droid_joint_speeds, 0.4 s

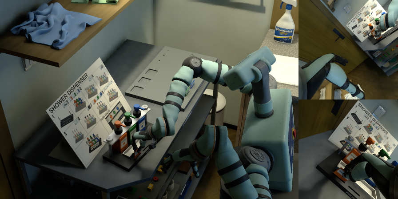R joints 124 20 -101 89 94 -91 149, 555 88 61, 14 8 -99, 94 -31 11, 0, tips 12 36 104, 18 44 105, 4 46 105. L joints 130 131 -62 128 156 -120 73, 301 384 315, 0 0 -100, -100 0 0, 81, tips 13 10 103, 18 -89 104, 3 -90 105. Torso joints 159. Base. Camera 101 1301 1329, 25 -75 -61, -96 -29 -2

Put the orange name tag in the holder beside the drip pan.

[0.00, -0.03, -0.02, -0.04, 0.06, -0.03, 0.12, 1.00, 0.000, 0.000, 0.000, 0.000, 0.000, 0.000, 0.000, -0.003, -0.004, 0.00, 0.00, 0.00, 0.00, 0.00, 0.00, 0.00, 0.00, 0.000, 0.000, 0.000, 0.000, 0.000, 0.000, 0.000, 0.000, 0.000, 0.000, 0.000, 0.000, 0.000]
